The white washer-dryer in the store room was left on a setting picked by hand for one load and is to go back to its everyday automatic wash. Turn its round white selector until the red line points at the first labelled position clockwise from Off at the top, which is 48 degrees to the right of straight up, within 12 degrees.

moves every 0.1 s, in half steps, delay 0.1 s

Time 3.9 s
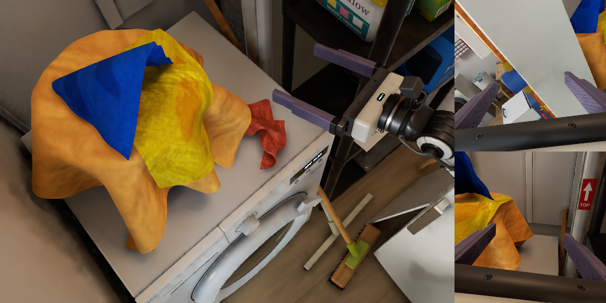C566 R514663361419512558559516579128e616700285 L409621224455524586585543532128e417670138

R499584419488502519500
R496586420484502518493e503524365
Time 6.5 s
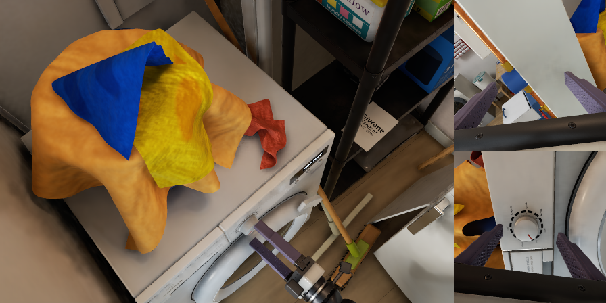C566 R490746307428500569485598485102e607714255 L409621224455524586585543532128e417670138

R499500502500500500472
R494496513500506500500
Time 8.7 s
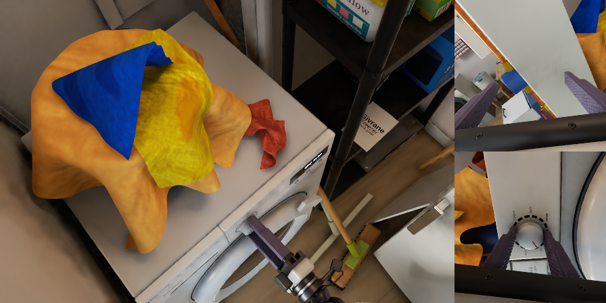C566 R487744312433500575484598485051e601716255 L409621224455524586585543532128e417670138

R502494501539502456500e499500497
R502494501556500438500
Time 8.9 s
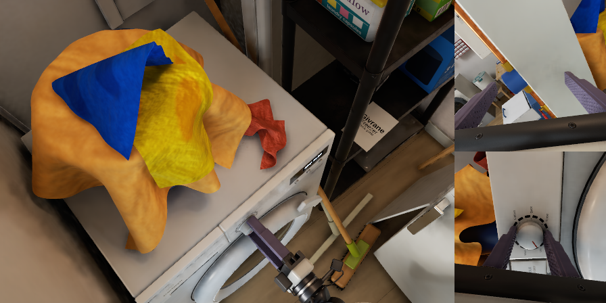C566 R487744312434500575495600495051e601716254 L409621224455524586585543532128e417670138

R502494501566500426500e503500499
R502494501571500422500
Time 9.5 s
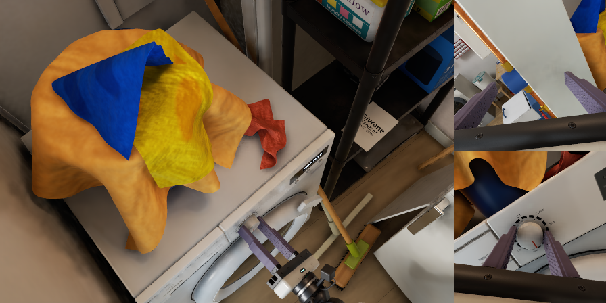C566 R487744312434501575566548558051e601716254 L409621224455524586585543532128e417670138

R503496502574500421500e501500506
R503496502574498421500
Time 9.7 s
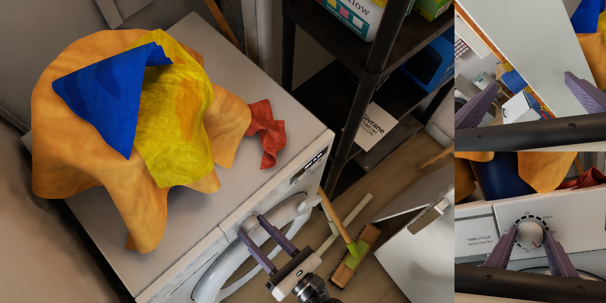C566 R487744312434501575574519565051e601716253 L409621224455524586585543532128e417670138

R503496502572498420500e503498507
R502496504572500420500e502498511
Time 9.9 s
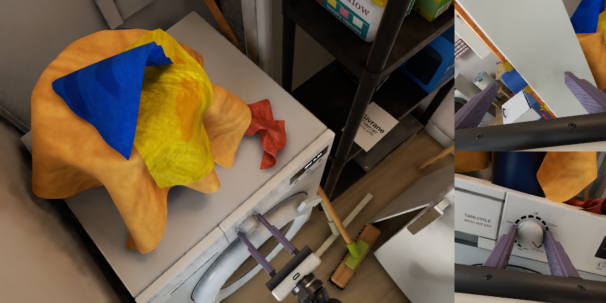C566 R487744312434501575571469563051e601716254 L409621224455524586585543532128e417670138

R502496504572500420500
R504496505573500418500e503498502
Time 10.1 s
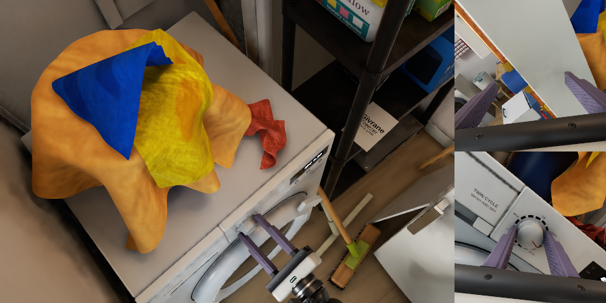C566 R487744312434501575556434550051e601717254 L409621224455524586585543532128e417670138

R504496505571500422500
R504496505562500432500e504498505
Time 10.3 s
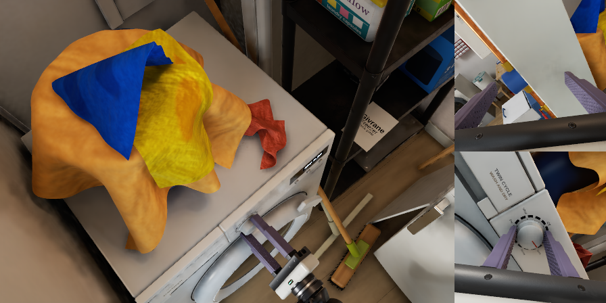C566 R487744312434501575532410529051e601716254 L409621224455524586585543532128e417670138

R504494505548500447500
R504494505528502470500
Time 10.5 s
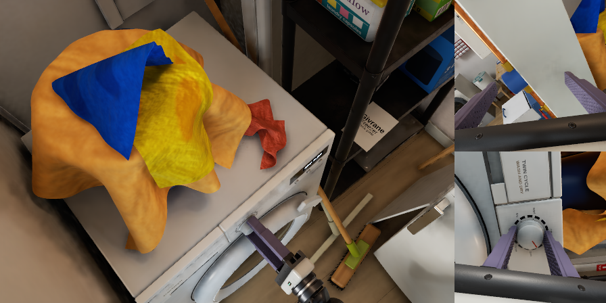C566 R487744312433501574509401509051e601716254 L409621224455524586585543532128e417670138

hold
hold
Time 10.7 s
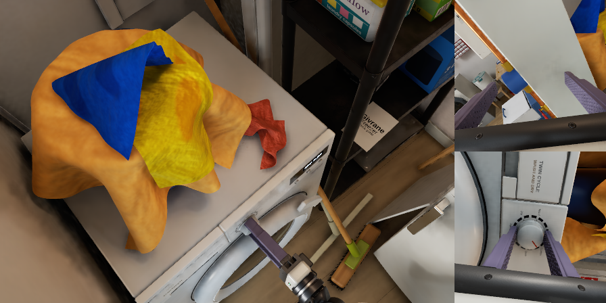C566 R487744312433501574500400501051e601716254 L409621224455524586585543532128e417670138

R504494505502502501536
hold
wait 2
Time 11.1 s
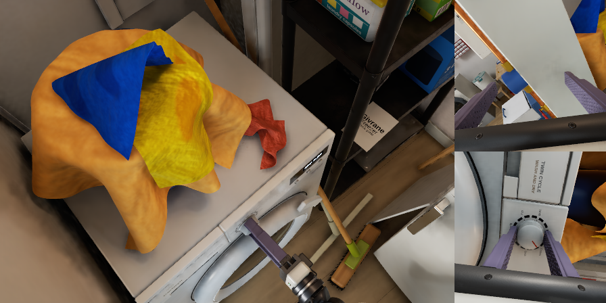C566 R487744312433501574500400501051e601716254 L409621224455524586585543532128e417670138

hold
hold
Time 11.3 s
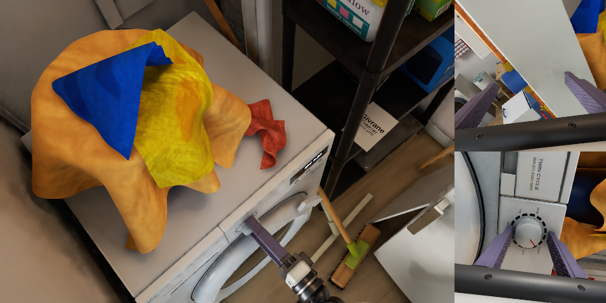C566 R487743312434500575501400500076e601716254 L409621224455524586585543532128e417670138

hold
hold
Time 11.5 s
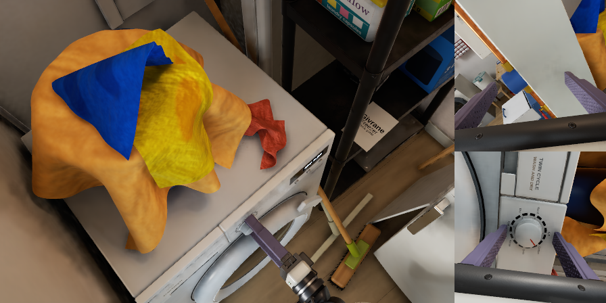C566 R487743312434500575501400501087e601716254 L409621224455524586585543532128e417670138

R501502498
R509500494e510496511
R518500490500498500500e521492516
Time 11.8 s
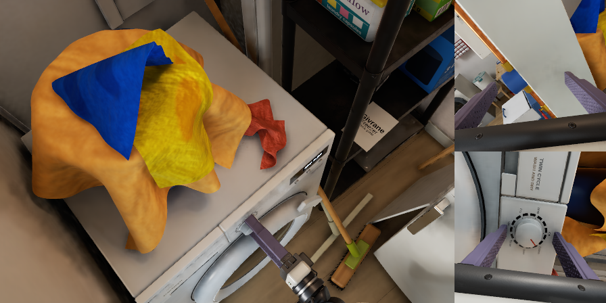C566 R487743312434500575501400501087e601716254 L409621224455524586585543532128e417670138

R532498490e533486511
R549498491500498500500
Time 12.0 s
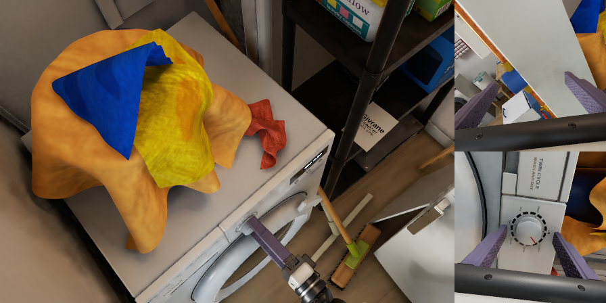C566 R489743311433500575501400501087e604715256 L409621224455524586585543532128e417670138

R563496497500498500500
R573496504500498500500
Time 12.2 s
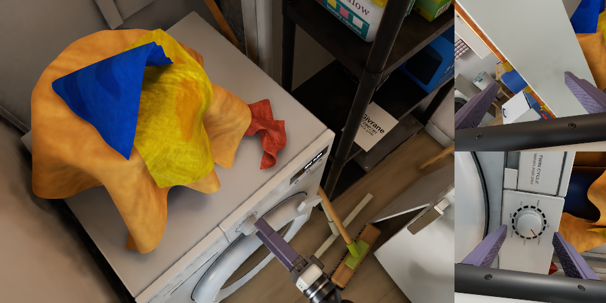C566 R494743310433500574501400501087e609713257 L409621224455524586585543532128e417670138

R573496508500498500500
R565496510
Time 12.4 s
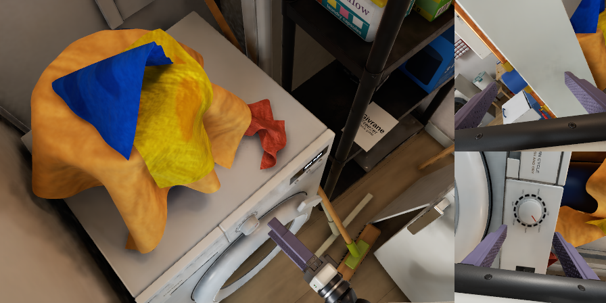C566 R504743310432501573500400501087e619707260 L409621224455524586585543532128e417670138

R538498507
R511498502502500501500
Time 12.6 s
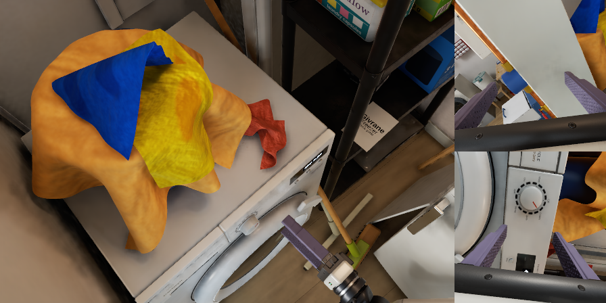C566 R511742312432501573500400501087e622704261 L409621224455524586585543532128e417670138

hold
hold
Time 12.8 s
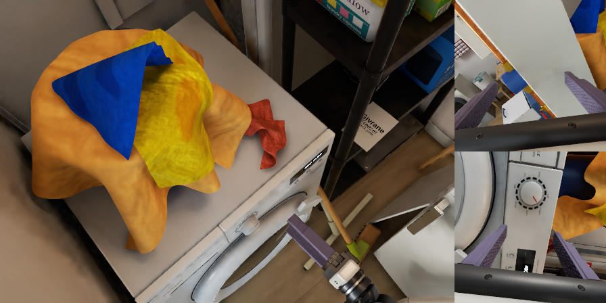C566 R511742312431500573501400500087e622704261 L409621224455524586585543532128e417670138

R500500500
hold
R500502500
R500504500
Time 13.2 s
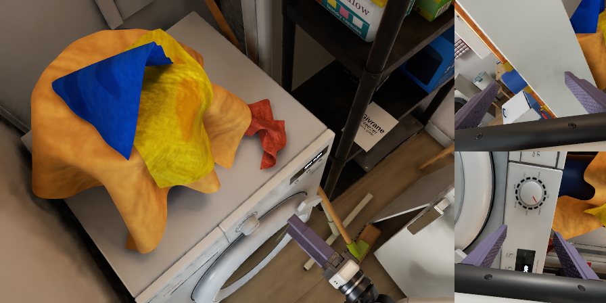C566 R511742312432500573501400500087e622704261 L409621224455524586585543532128e417670138

hold
hold
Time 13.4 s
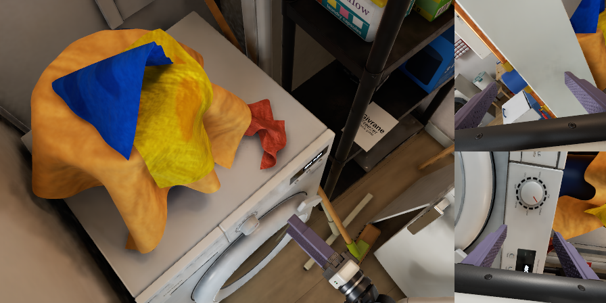C566 R511743312432500573501400500087e622704261 L409621224455524586585543532128e417670138

hold
hold
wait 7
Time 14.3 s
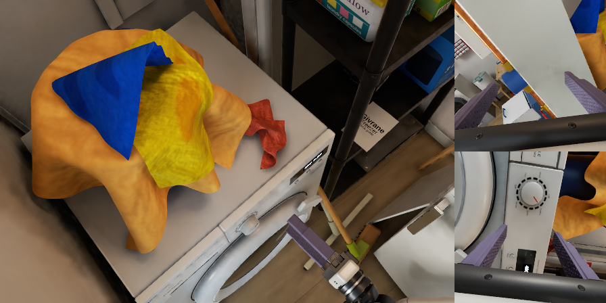C566 R511743312432500573501400500087e622704261 L409621224455524586585543532128e417670138

hold
hold
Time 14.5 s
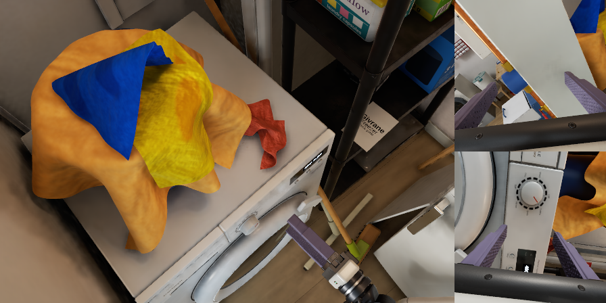C566 R511743312432500573501400500087e622704261 L409621224455524586585543532128e417670138

hold
hold
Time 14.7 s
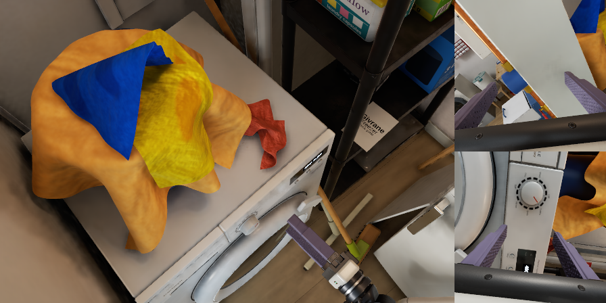C566 R511743312432500573501400500087e622704261 L409621224455524586585543532128e417670138

done
